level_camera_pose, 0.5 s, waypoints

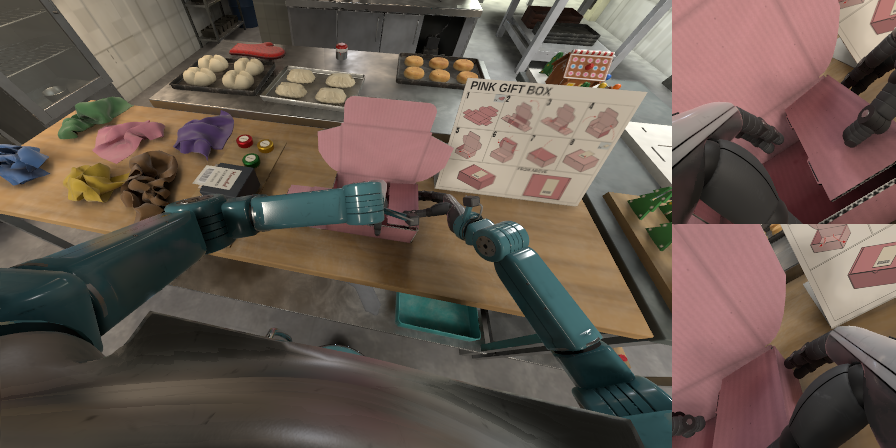R 212 477 381, -81 43 41, 54 27 80, 96, tips 16 -7 123, 21 106 124, 4 106 126. L 112 473 354, 19 98 7, -13 10 -99, 96, tips 15 12 123, 21 -106 124, 5 -107 125. Base. Camera 542, 0 83 55, 100 0 0
R553619345419543541554527580096t500500500i500500500m500500500 L528618339519598507487510401096t500500500i500500500m500500500 B500500500

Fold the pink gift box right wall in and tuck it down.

R553620345419543541554526580096t494500499i501500500m500499500 L530615338530590530479537410096i500500499
